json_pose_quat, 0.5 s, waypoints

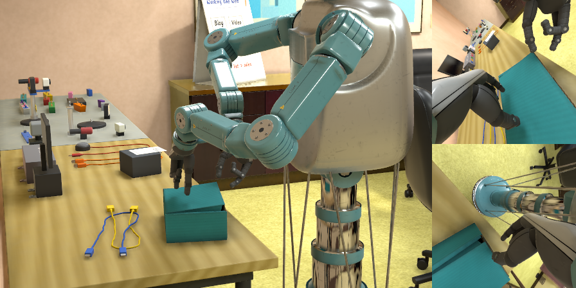R 306 -54 889, 51 56 -66, -80 2 -60, 19, tips 15 23 124, 16 71 126, 6 43 74. L 431 43 897, 4 9 -100, -36 93 7, 44, tips 15 -6 125, 15 -87 126, 6 -44 74. Base. Camera 410 1787 1416, -4 -97 -23, -100 5 -2
{"right": {"position": [0.306, -0.054, 0.889], "rotation": [0.413, -0.699, 0.584, -0.018], "gripper": 0.019, "thumb": [0.015, 0.023, 0.124], "index": [0.016, 0.071, 0.126], "middle": [0.006, 0.043, 0.074]}, "left": {"position": [0.431, 0.043, 0.897], "rotation": [0.030, -0.181, 0.982, 0.039], "gripper": 0.044, "thumb": [0.015, -0.006, 0.125], "index": [0.015, -0.087, 0.126], "middle": [0.006, -0.044, 0.074]}, "base": [0.000, 0.000, 0.000]}

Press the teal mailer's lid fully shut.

{"right": {"position": [0.306, -0.053, 0.889], "thumb": [0.015, 0.022, 0.125], "index": [0.016, 0.070, 0.126]}, "left": {"position": [0.384, 0.033, 0.901], "rotation": [0.074, -0.033, 0.997, 0.003]}}
